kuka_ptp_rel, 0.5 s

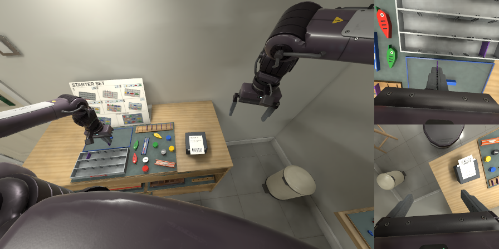R joints 128 27 -119 98 -75 31 156, 495 -127 1188, 0 0 -100, 0 100 0, 110. L joints 87 85 -115 88 -62 0 113, 374 530 924, 0 0 -100, -34 94 0, 1. Torso joints 850. Base. Camera 128 20 1553, 59 14 -80, 23 -97 0

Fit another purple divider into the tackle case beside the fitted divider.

R: PTP_REL {A1 -0.09, A2 -0.09, A3 -0.11, A4 -0.26, A5 0.04, A6 0.04, A7 -0.19}
L: PTP_REL {A1 -3.50, A2 10.21, A3 -0.23, A4 0.19, A5 3.67, A6 0.87, A7 -9.95}
L: GRIP(0.2)
